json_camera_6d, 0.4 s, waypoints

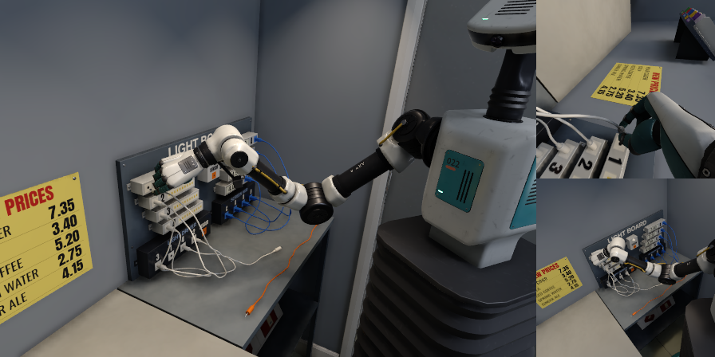R -283 31 914, -72 40 56, -47 31 -83, 0, tips 11 37 124, 17 56 125, 7 45 63, -10 43 56, -22 42 51. Base. Camera 701, 6 -92 -38
{"arm": {"position": [-0.283, 0.031, 0.914], "rotation": [0.507, 0.861, 0.034, -0.468, 0.309, -0.828], "gripper": 0.000, "thumb": [0.011, 0.037, 0.124], "index": [0.017, 0.056, 0.125], "middle": [0.007, 0.045, 0.063], "ring": [-0.010, 0.043, 0.056], "little": [-0.022, 0.042, 0.051]}, "base": [0.000, 0.000, 0.000]}

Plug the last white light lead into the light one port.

{"arm": {"position": [-0.287, 0.029, 0.925], "rotation": [0.506, 0.862, 0.037, -0.468, 0.310, -0.828], "gripper": 0.000, "thumb": [0.019, 0.048, 0.120], "index": [0.018, 0.046, 0.121], "middle": [0.007, 0.045, 0.063], "ring": [-0.010, 0.044, 0.056], "little": [-0.021, 0.041, 0.052]}, "base": [0.000, 0.000, 0.000]}
